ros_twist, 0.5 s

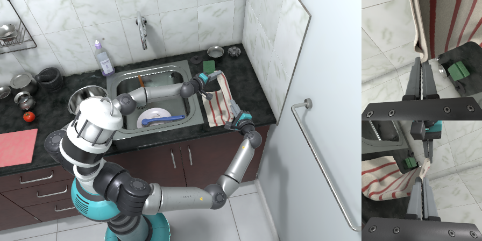R 617 -211 332, 64 75 -17, 47 -20 86, 2. L 743 -67 332, 94 -17 -30, -26 25 -93, 3. Camera -148 -586 1394, 43 39 -81, 57 -81 -9

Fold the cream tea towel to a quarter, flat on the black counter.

right_twist: {linear: {x: -0.032, y: 0.033, z: -0.162}, angular: {x: -0.88, y: -0.22, z: 0.15}}
right_gripper: {position: 0.000}
left_twist: {linear: {x: -0.030, y: 0.030, z: -0.163}, angular: {x: 0.12, y: 0.22, z: -0.15}}
left_gripper: {position: 0.000}
